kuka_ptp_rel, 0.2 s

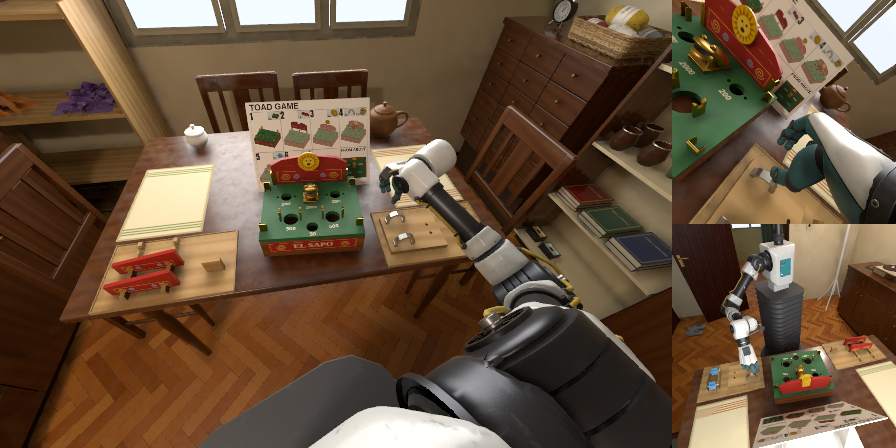R joints 8 50 102 38 -69 21, 486 -475 142, 1 -1 -100, 98 -18 1, 33, tips 15 23 124, 24 71 125, 6 71 125, -9 40 66, -21 39 59. Torso joints 347. Base. Head -30 48. Camera 76 -45 684, 55 -33 -77, -50 -87 1

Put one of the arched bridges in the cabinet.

PTP_REL {A1 -2.85, A2 1.27, A3 -0.19, A4 -2.57, A5 1.20, A6 6.70}
GRIP(33.6)
